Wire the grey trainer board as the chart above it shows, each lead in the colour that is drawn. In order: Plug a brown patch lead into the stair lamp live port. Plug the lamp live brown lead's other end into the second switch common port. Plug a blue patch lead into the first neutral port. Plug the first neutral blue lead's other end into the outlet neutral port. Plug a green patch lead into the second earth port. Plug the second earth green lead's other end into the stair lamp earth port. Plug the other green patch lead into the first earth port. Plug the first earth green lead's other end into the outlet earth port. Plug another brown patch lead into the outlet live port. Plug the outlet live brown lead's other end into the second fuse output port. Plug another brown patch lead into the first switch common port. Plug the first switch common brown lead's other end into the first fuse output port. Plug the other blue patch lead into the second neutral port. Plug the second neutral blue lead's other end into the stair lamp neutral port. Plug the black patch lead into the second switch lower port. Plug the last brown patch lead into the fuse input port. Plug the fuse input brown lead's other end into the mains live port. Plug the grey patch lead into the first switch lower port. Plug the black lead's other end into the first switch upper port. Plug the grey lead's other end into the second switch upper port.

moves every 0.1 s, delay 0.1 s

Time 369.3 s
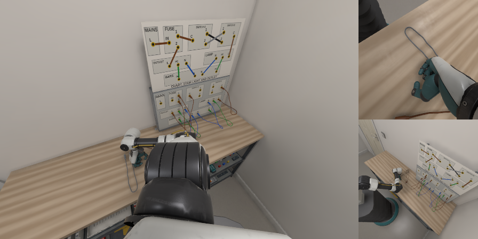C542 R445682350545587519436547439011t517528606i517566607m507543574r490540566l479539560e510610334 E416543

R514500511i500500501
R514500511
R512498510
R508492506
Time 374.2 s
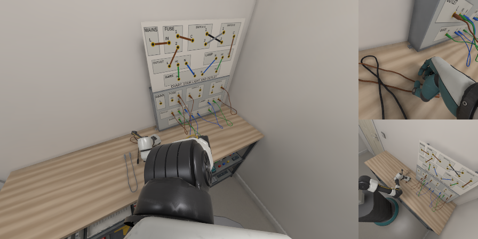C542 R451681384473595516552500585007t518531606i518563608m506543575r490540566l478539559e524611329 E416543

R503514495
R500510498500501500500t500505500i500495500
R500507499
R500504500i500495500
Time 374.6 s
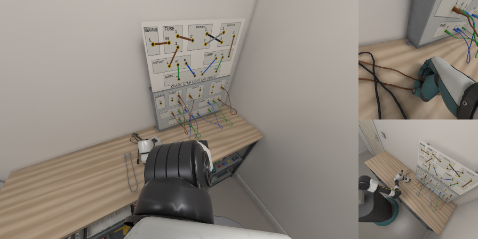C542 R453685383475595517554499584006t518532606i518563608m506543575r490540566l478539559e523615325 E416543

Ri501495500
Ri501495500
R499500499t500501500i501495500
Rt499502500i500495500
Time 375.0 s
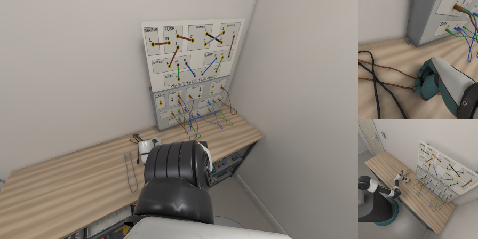C542 R453686383474595517555500584000t518536606i519556608m506543575r490540566l478539559e522616324 E416543

R499497499t500503501i500495500
R500493499t500503501
R500480499t500504500i501495498
R499469499t500505500i501496498
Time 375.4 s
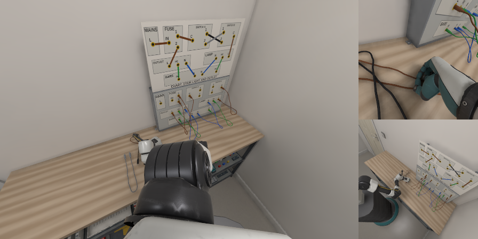C542 R453686383474595517555500584000t518538607i519552609m506543575r490540566l478539559e523615325 E416543

R498472499t500503499i500498498
R499486499t501504497i501495496m500500499
Rt501508495i502491494m500500497r500500497l501500497
Rt502511493i503489492
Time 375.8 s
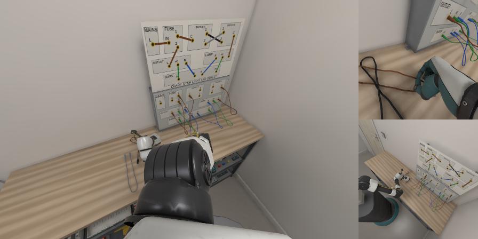C542 R452678383474595517555500584000t517539607i519552609m506543574r490540566l478539559e525609330 E416543

Rt501511494m500500497r500500497
Rm500500497r500500497l501501498
Rm500500497r500500497l501501498
Rm500500497l500500498
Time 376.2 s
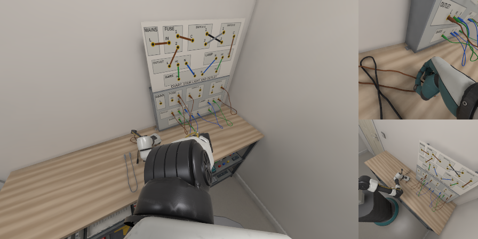C542 R453678383474595517555500584000t517539607i519552609m507543571r490540562l479539556e525609330 E416543

Rm500500497r500500497l500500498
Rm500500497l500500498
Rm500500497r500501497l500501498
Rm500500497l500501498
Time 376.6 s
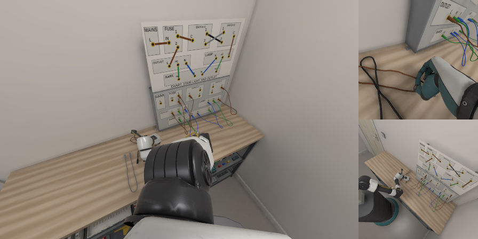C542 R453678383474595517555500584000t517539607i519552609m507544567r490540559l479540553e525609330 E416543

hold
R498497499500501500500m500501498r499501499l500501499
R497493497500502500500l500501499
R494489493500504500500r500501499
R490486489500507500500m500501499r500502499
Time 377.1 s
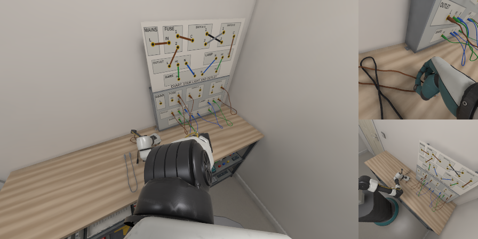C542 R452677383475595517555500583000t517539607i519552609m507544563r490541557l478542551e525609330 E416543

R485486485500510500500
R481488480501513500500
R478491477501516500500
R476495474500518500500
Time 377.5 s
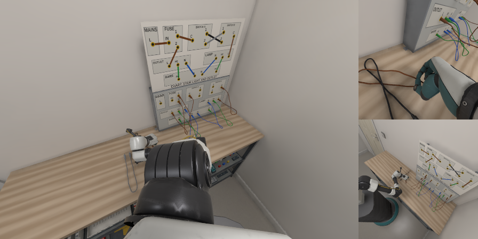C542 R448672378476595520565500576000t517539607i519552609m507545563r490543556l478542551e519614327 E416543

R475497474500518500500
R475500474500517499500
R478502476500515499500
R482503478500513500500
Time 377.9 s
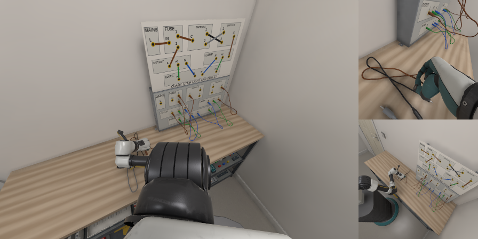C542 R439671369482595525581500559000t517539607i519552609m507545563r490543556l478542551e503625315 E416543

R488503482500510500500
R493503485500508500500
R497502490500505500500
hold
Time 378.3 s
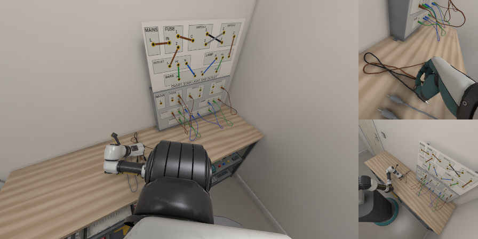C542 R434673362486595528588499547000t517539607i519552609m507545563r490543556l478542551e493628307 E416543

hold
hold
hold
hold
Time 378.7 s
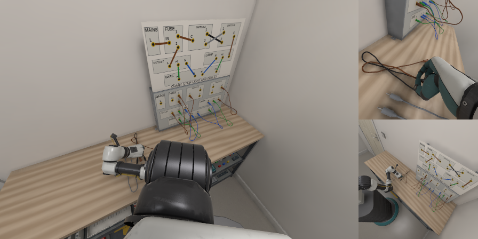C542 R434673361487595528589499545000t517539607i519552609m507545563r490543556l478542551e492628306 E416543

hold
R501499499
hold
hold
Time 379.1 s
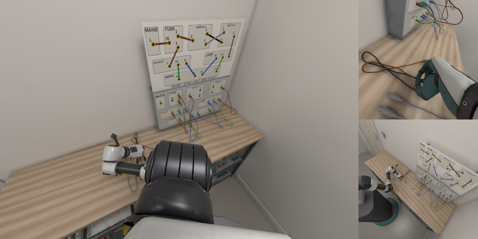C542 R434673361486595528589499545000t517539607i519552609m507545563r490543556l478542551e492628306 E416543

hold
R502499493
R505500486
R507501477
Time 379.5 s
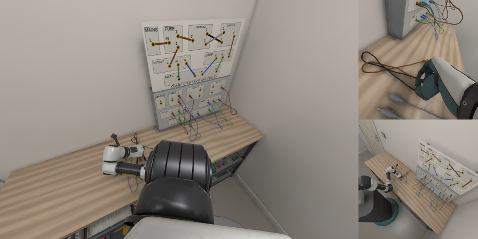C542 R434674361486595528589499545000t517539607i519552609m507545563r490543556l478542551e492628306 E416543

R508501473
R509502471
R510503472
R510505474
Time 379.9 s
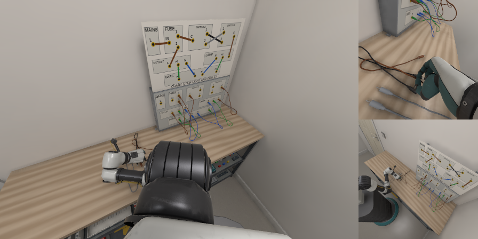C542 R437675352486595528589500545000t517539607i519552609m507545563r490543556l478542551e496631300 E416543

R509507477
R507511482
R505514487
R503516492
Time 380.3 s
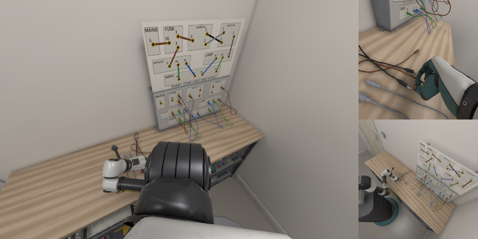C542 R441677343486595528589499545000t517539607i519552609m507545563r490543556l478542551e500633293 E416543

R502515496
R501512498
R500509499t501510494i502490493
Rt501506496i501495495m500500502r500499502l500499501
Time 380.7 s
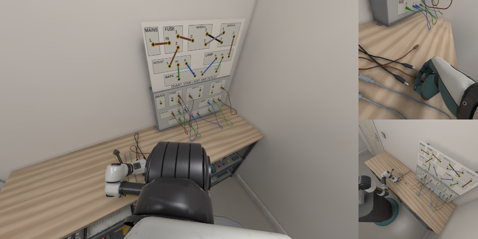C542 R442684341487595528589499545000t517539607i519552609m507545563r490543556l478542551e500633290 E416543

Rt500497499i499506498m500498506r500499504l501499503
R500499499t500491500i498513499m500498509r500497507l501497506
Rt500489501i498513500m500499506r500498508l501498507
hold
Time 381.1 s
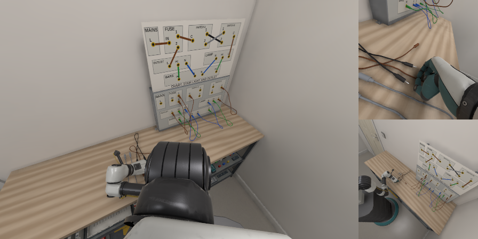C542 R442685341486595528589499545000t518537606i519557607m507543568r490541560l479540554e500633290 E416543

Rm499500504r500500502
Rt500499500r500500501l500500501
Rl500500501
Ri500499500r500500501
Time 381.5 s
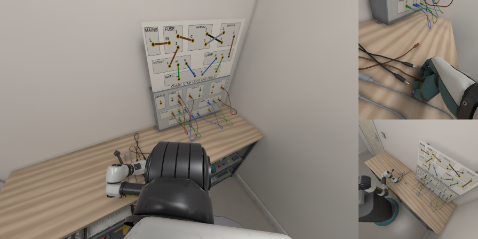C542 R442685341486595528589500545011t517528607i517566608m506543573r490540565l479539559e500634290 E416543

R500498500i500499500
R499494500
R499488501
R499481502
R499478504
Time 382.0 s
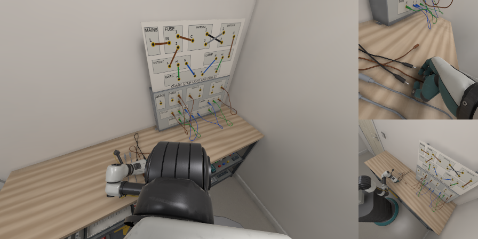C542 R442683342487595528589499545011t517528607i517566608m506543574r490540566l479539560e500633290 E416543

R500483503
hold
hold
hold
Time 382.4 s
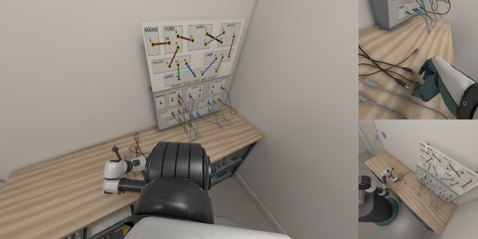C542 R441678343486595528589500545011t517528607i517566608m506543574r490540566l479539560e500633293 E416543

hold
hold
R499499499
hold
hold
R499499499
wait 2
R498498501497495499500
R495498504494490499500
